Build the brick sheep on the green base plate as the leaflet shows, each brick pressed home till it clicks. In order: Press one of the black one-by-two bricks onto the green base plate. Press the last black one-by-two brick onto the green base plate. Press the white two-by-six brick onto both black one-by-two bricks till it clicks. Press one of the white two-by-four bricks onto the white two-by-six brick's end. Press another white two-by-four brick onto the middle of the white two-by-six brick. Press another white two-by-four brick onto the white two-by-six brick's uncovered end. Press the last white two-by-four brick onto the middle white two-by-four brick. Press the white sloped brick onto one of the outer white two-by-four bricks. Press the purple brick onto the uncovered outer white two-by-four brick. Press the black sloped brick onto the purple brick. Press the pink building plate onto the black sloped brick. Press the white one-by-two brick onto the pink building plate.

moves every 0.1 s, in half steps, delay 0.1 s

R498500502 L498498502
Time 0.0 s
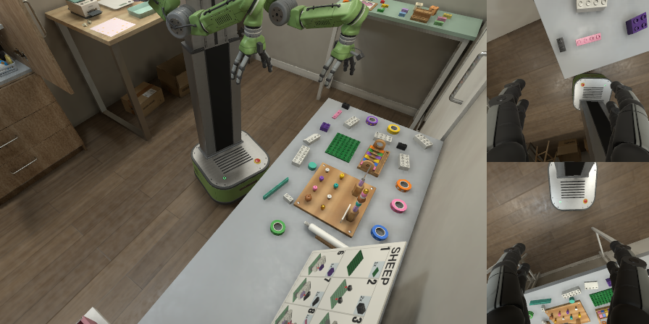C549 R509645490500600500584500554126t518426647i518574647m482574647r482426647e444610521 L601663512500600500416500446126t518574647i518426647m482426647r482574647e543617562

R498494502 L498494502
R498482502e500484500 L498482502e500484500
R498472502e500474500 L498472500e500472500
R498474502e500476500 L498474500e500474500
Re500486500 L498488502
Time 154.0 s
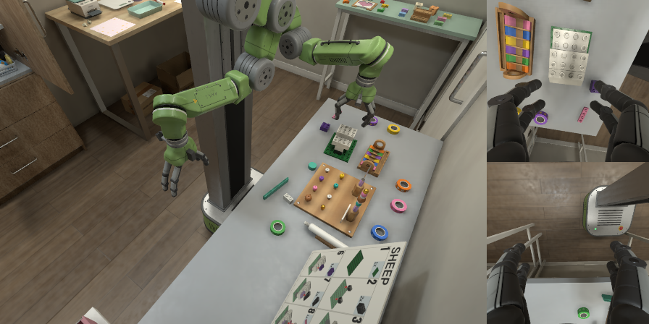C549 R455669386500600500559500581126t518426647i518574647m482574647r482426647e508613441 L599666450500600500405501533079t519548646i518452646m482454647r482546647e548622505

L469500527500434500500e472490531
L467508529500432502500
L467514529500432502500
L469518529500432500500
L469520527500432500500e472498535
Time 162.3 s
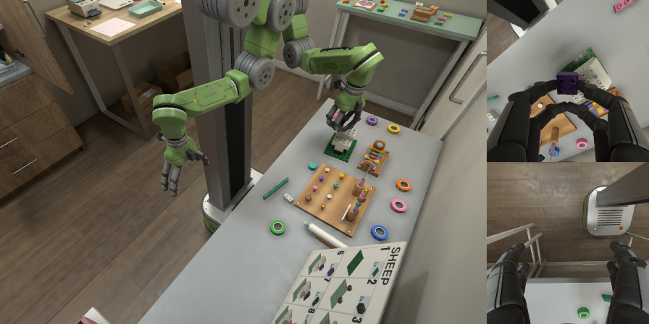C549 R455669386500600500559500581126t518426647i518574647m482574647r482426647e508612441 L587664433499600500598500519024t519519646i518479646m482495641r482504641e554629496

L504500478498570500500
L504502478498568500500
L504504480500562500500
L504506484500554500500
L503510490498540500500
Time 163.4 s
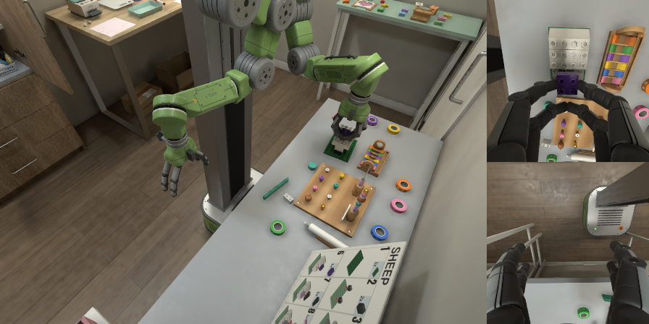C549 R455669386500600500559500581126t518426647i518574647m482574647r482426647e508612441 L588667426500600500586500449024t519519646i518479646m482495641r482504641e557632490

hold
Li501549469
Li501549469
Lt499466482i501549469
Li501549469
Li501549469
Li501549469
L498500502i501549469
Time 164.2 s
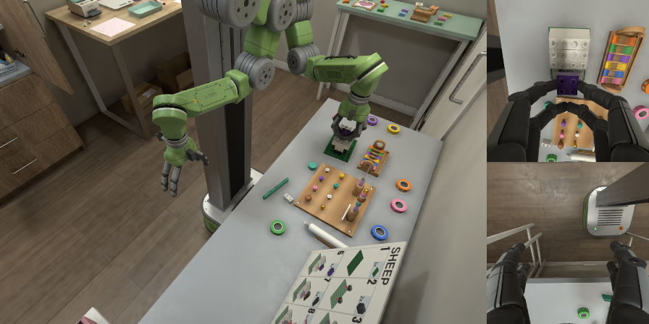C549 R455669386500600500559500581126t518426647i518574647m482574647r482426647e508612441 L588667426500600500586500449024t518519646i518479646m482495641r482504641e557632490

L498506500500502502500i501549469
L500514498498504502500
L502518500
L502518504
L502514504e497500506
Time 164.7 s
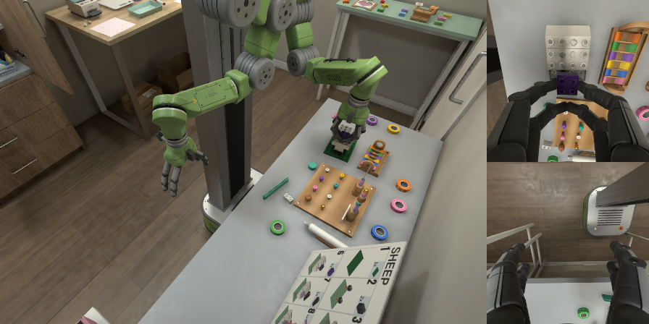C549 R455669386500600500559500581126t518426647i518574647m482574647r482426647e508612441 L588670425499600499585500447024t518519646i518479646m482495641r482504641e557633490

L500510504e498496504
L498506504e498500502
Le498502500
hold
hold
hold
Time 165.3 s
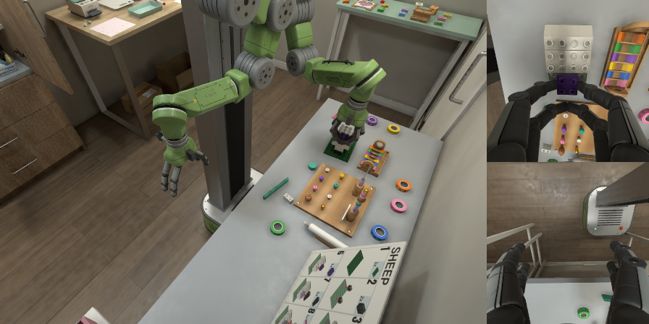C549 R455669386500600500559500581126t518426647i518574647m482574647r482426647e508612441 L588672426499600499585500447024t518519646i518479646m482495641r482504641e556634491

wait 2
L502502502500496500500
L502504502500494500500
hold
L500500502
L500502502
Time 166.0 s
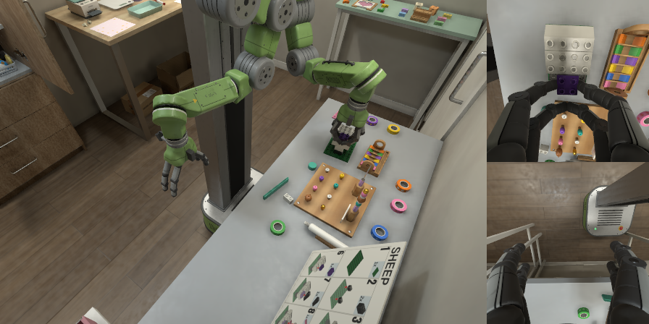C549 R455669386500600500559500581126t518426647i518574647m482574647r482426647e508612441 L589673426499600500586500450024t518519646i518479646m482495641r482504641e556634492

hold
L498502502
L498504502
L498506500
L498508502
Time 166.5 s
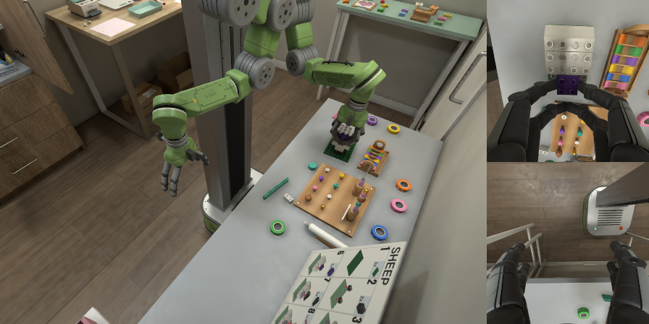C549 R455669386500600500559500581126t518426647i518574647m482574647r482426647e508612441 L589673426499600499586500450024t518519646i518479646m482495641r482504641e556634492

L498512502498498500500
L498516500
L498518500498500502500
L498518500
L498522500
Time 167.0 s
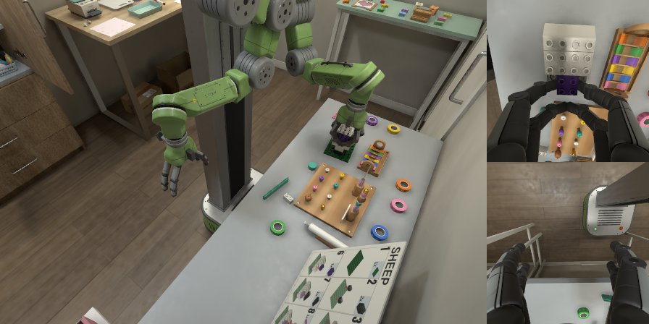C549 R454669387500600500559500581126t518426647i518574647m482574647r482426647e508612441 L589674426500600498587499450024t518519646i518479646m482495641r482504641e556635492

L496526500498500504500
L496526500
L498524500
L498516500502500502500
L498508502
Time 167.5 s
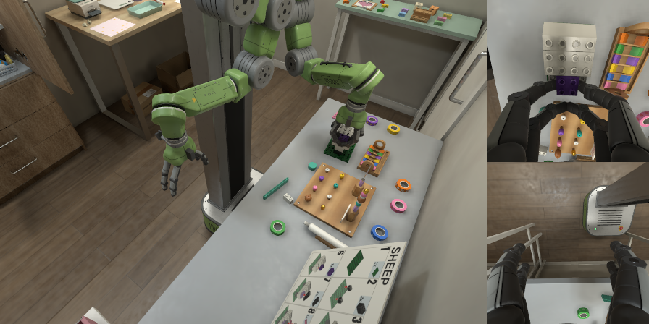C549 R454669387500600500559500581126t518426647i518574647m482574647r482426647e508612441 L589674426500600497587499450024t518519646i518479646m482495641r482504641e556635492

L500500502
L500496502500500502500
L500492502
L498488502
hold
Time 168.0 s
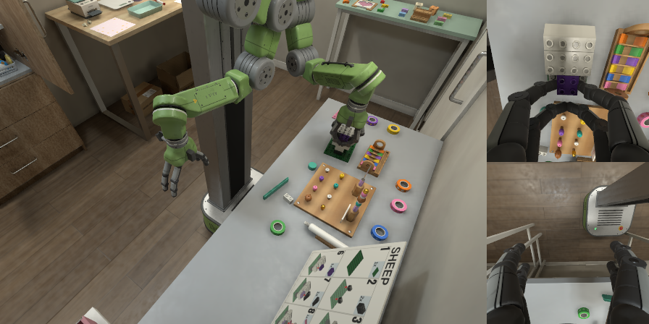C549 R455669386500600500559500581126t518426647i518574647m482574647r482426647e508612441 L589673426500600499587500450024t518519646i518479646m482495641r482504641e556634492

hold
L500498502
hold
hold
L500504502t501473487i500539480m500524485r500477485
L498506502t500490497i500515496m500509496r500491496
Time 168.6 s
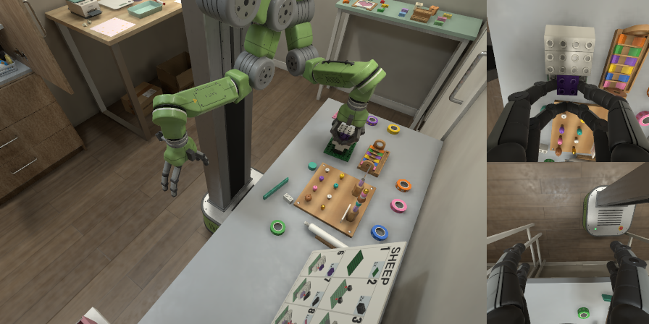C549 R455669386500600500559500581126t518426647i518574647m482574647r482426647e508612441 L589673426499600499587500450024t518519646i518479646m482495641r482504641e556634492

L498506502t500501500i500500501m500500501r500500501
Li500499500m500499500r500501500
Lt500501499i500499499m500499499r500501499
Lt500501499i500499499m500499499r500501499
L500498500t500505500i500495500m500492501r500508501
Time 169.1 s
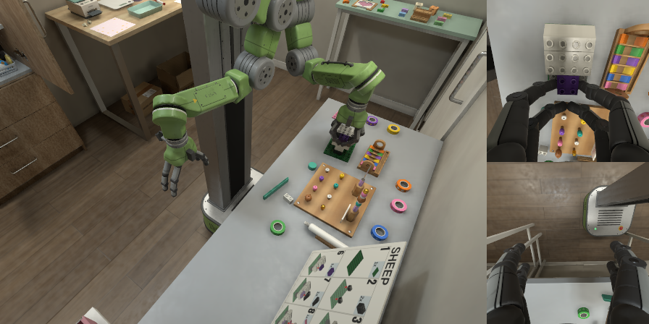C549 R455669386500600500559500581126t518426647i518574647m482574647r482426647e508612441 L589674426499600499587500450030t518522646i518476647m482492642r482506642e556634492

L500496500t500512500i500488499m500482503r500520503
L500494502t500510501i500490500m500480504r500521504
L498490502t500504500i500495500m500485503r500517503
L500470502i500501500m500491502
L502448500i500502500r500505501
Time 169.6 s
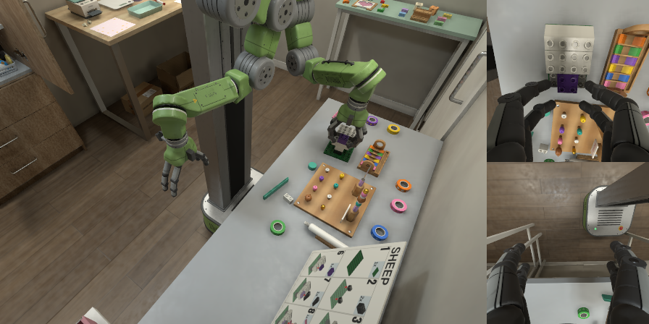C549 R455669386500600500559500581126t518426647i518574647m482574647r482426647e508612441 L589670426499600499587500450050t518532646i518467646m482471646r482529646e556633492

L508428497
L515416492
L520422484500500502500m500499500
L522436480498500504500
L515462488
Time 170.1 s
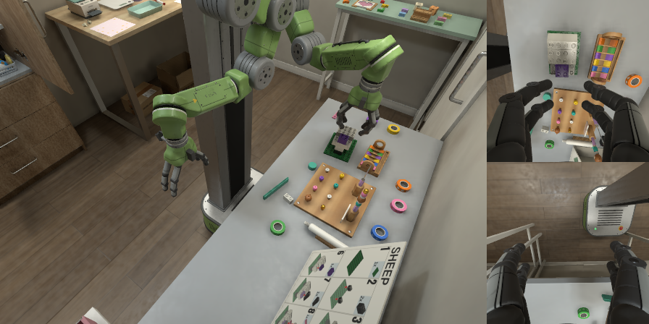C549 R455669386500600500559500581126t518426647i518574647m482574647r482426647e508612441 L593651423498600498587501450048t518532646i518468646m482468647r482532647e560617486

hold
hold
Le500488502
hold
hold
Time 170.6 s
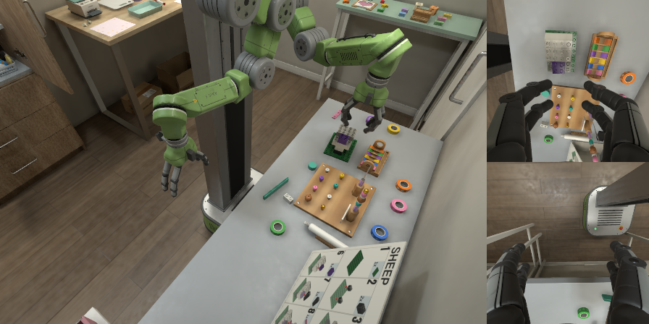C549 R455669386500600500559500581126t518426647i518574647m482574647r482426647e508612441 L594650422498600498587501450048t518532646i518468646m482468647r482532647e560615486

hold
B500496500
B500488500
B500479499
L495498493 B500472499
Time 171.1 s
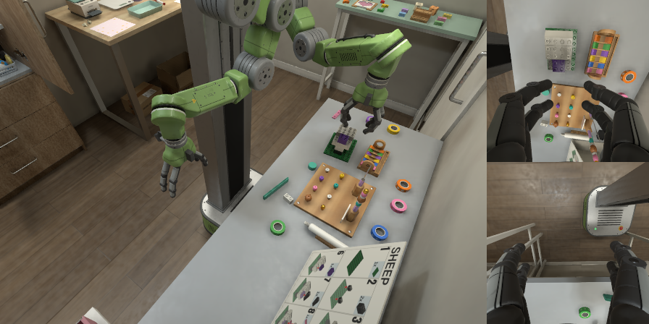C549 R453669385500600500559501581126t518426647i518574647m482574647r482426647e507612439 L593650421497600497587501450048t518532646i518468646m482468647r482532647e559615484

B500464499
B500457499
B500452499
B500448499
B500444498
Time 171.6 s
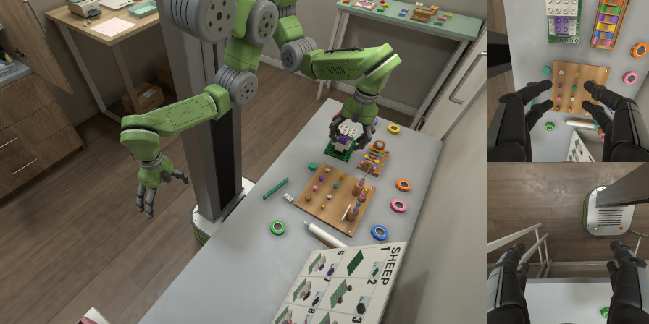C549 R437669363500600500559500581126t518426647i518574647m482574647r482426647e491612418 L577649398498600498586501450048t518532646i518468646m482468647r482532647e543615462

B500441498
B500440498
B500439499
B500440499
B500442498
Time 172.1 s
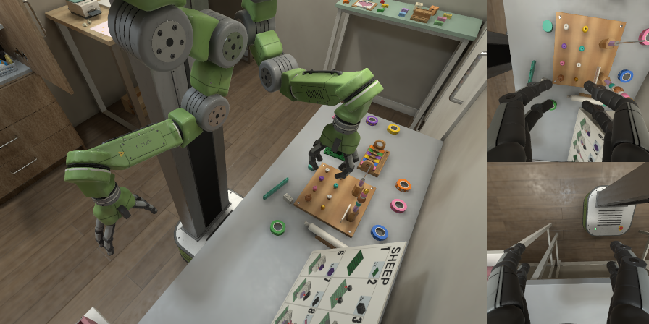C549 R419669339500600500560500580126t518426647i518574647m482574647r482426647e475612396 L558649374498600498586501449048t518532646i518468646m482468647r482532647e527615441

B500445498
B501449499
B501455499
B500461499
B500467499
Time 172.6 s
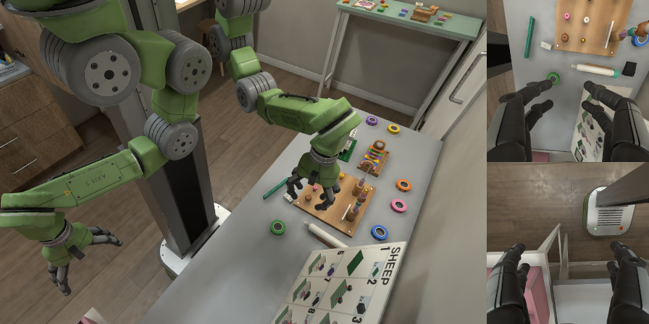C549 R401670317500600500560500580126t518426647i518574647m482574647r482426647e457612373 L541649350498600498586501449048t518532646i518468646m482468647r482532647e509615417

B500474499
B500482499
B500491500
hold
hold
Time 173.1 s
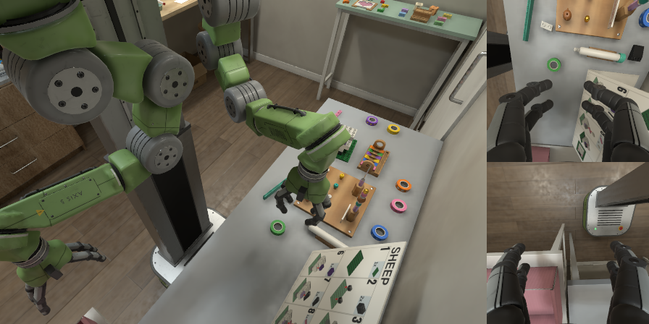C549 R394670308500600500560500580126t518426647i518574647m482574647r482426647e450612363 L534649342498600498586501448048t518532646i518468646m482468647r482532647e502615407

hold
hold
hold
hold
L520502498496502504500
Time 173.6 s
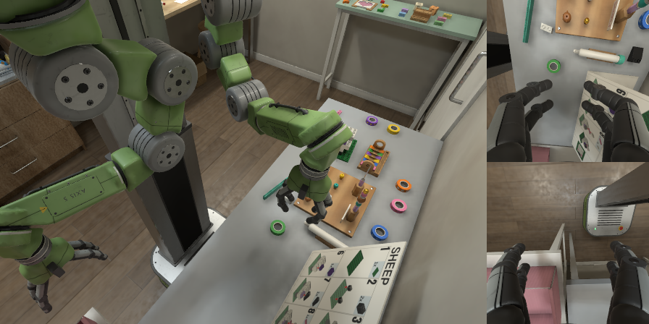C549 R395669309500600500560500580126t518426647i518574647m482574647r482426647e449612363 L535649342498600498586501449048t518532646i518468646m482468647r482532647e502615407

L548508501489502507500e521506494
L572512500485504510500e531500493
L589516498483506512500e544494489
L599516493479508512500
L600520487479510512500
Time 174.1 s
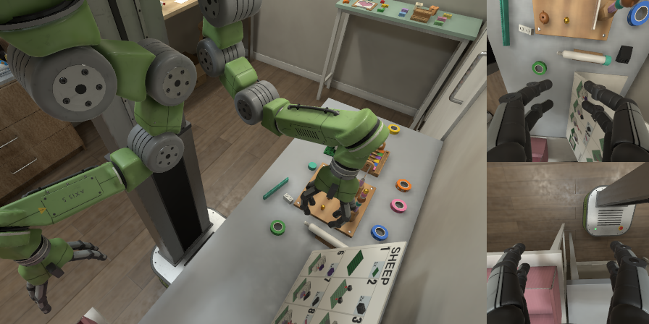C549 R395669309500600500560500580126t518426647i518574647m482574647r482426647e449612363 L552653341488598487583503445048t518532646i518468646m482468647r482532647e509615404

L595528476479508512500
L586538467481506510500
L577550458483506508500
L568556453485506504500
L555556454488504503500
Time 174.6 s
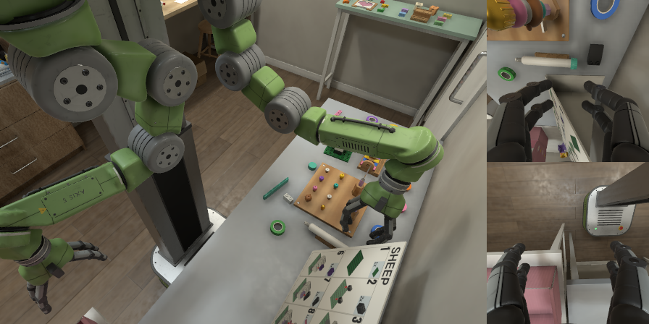C549 R395669309500600500560500580126t518426647i518574647m482574647r482426647e449612363 L578665330474592471578502438048t518532646i518468646m482468647r482532647e532614394

L541552458490504501500
L526544469494502499500
L510532479496500500500
L501516490
L498504498
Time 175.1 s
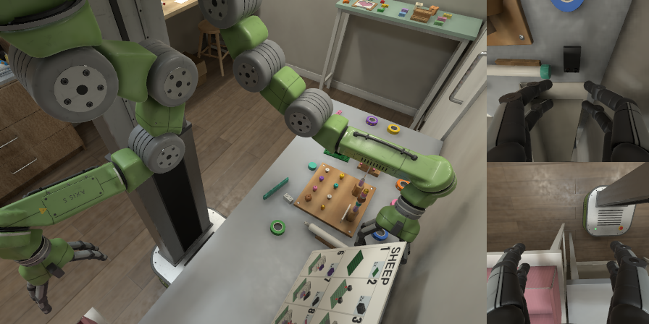C549 R395669309500600500560500580126t518426647i518574647m482574647r482426647e450612363 L584675322471590467577501436048t518532646i518468646m482468647r482532647e540611389

hold
hold
hold
L500514496t500498500i500502500m500502500r500498500
L501530490500498500500t500496500i500507499m500507499r500493499
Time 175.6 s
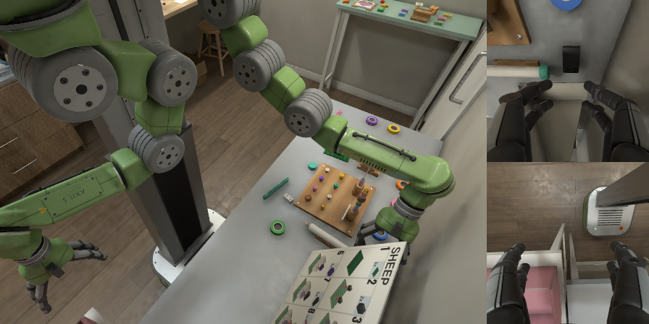C549 R395669309500600500560500580126t518426647i518574647m482574647r482426647e449612363 L585676322472590467577500436048t518532646i518468646m482468647r482532647e540611389

L501540492t500499500i500502500m500502500r500499500
L500542496500498498500
L500534498
L498524502r500501500
L498510502m500499500
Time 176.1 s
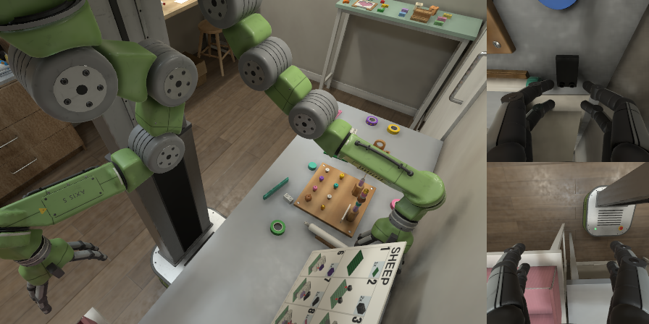C549 R395669309500600500560500580126t518426647i518574647m482574647r482426647e449612363 L585686320473590467578500437043t518530646i518471646m482471647r482530647e542610386

hold
hold
hold
L498500504498498500500t500495500i500505500m500506500r500495500
L496502504t500489500i500511500m500511500r500489500
Lt500496500i500506499m500506499r500494499
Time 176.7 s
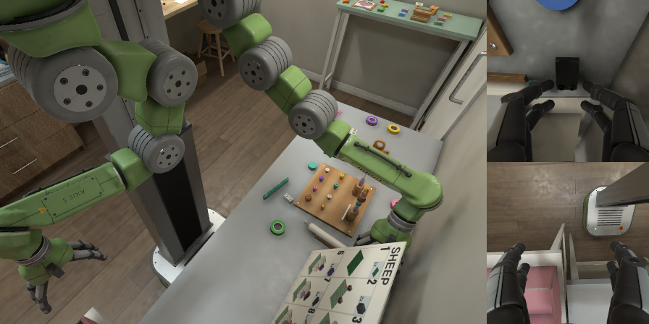C549 R395669309500600500560500580126t518426647i518574647m482574647r482426647e449612363 L585688321473590466578500438038t518527646i518473646m482473647r482528646e542611387

L498498502t500486496i500522493m500522493r500478493
L498500502t500474489i500536482m500536482r500464482
Lt500466482i500544473m500541474r500459474
Lt500468484i500541476m500525484r500475484
Lt501470486i500539479m500522487r500478488
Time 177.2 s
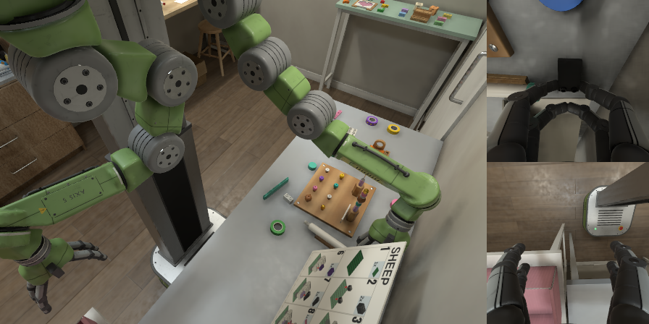C549 R395669309500600500560500580126t518426647i518574647m482574647r482426647e449612363 L585688321473590466578500438025t518521646i518480645m482495640r482505639e542611387

Lt501473488i500537482m500519490r500481491
L500494502t500475489i500535483m500517491r500483491
L500484502t500477490i500533485m500515492r500485492
L498470502t500480492i500530487m500513494r500488494
L496456502t500481493i500528489m500511496r500490496
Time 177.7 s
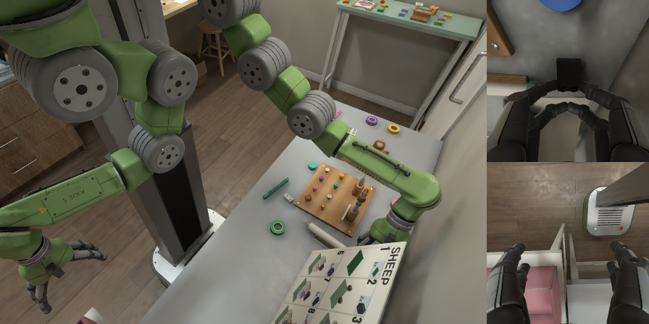C549 R395669309500600500560500580126t518426647i518574647m482574647r482426647e449612363 L585687321473590466578499438025t518520646i518479646m482495641r482505641e542611387

L498450502t500483494i500526490m500509496r500492497
L498468502i500525490m500508496
Lt500485495i500522492m500506497r500494497
Lt500486495i500520493m500504498r500496498
L500498502t500487496i500518494m500503499r500498499
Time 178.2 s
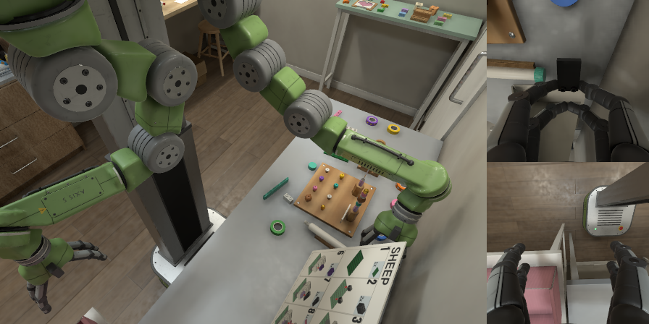C549 R395669309500600500560500580126t518426647i518574647m482574647r482426647e449612363 L585678321474590466578499438026t519521646i518479646m482494642r482506642e540611388

L500494504t500484494i500522492m500506497r500494497
L505478513504492500500t500474489i500536482m500519489r500481489
L511460525510484499500t500466482i500546471m500529479r500471479
L518442538514472498500r500471480
L521428547518460498500t500465481i500547470m500530479r500471480
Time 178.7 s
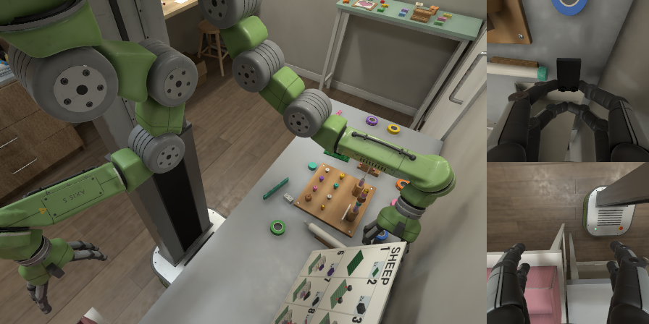C549 R395669309500600500560500580126t518426647i518574647m482574647r482426647e450612363 L587672324477592468584502445025t519520646i518480646m482495641r482505641e538611391

L524422553521452496500e490496515
L526424557523450494500
L530434560521446496500
L535442562518444498500
L541456567518442498500
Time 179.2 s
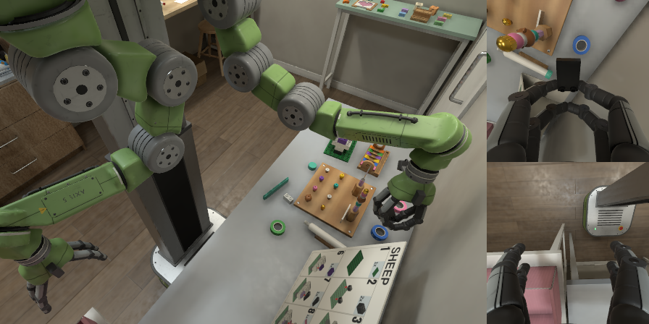C549 R395669309500600500560500580126t518426647i518574647m482574647r482426647e449612363 L595653340494597478599504490024t519520646i518479646m482495641r482505641e537608396

L545470569516438500500
L550488576514436502500
L552502578512436501500
L552512578512436501500
L546520579512436501500
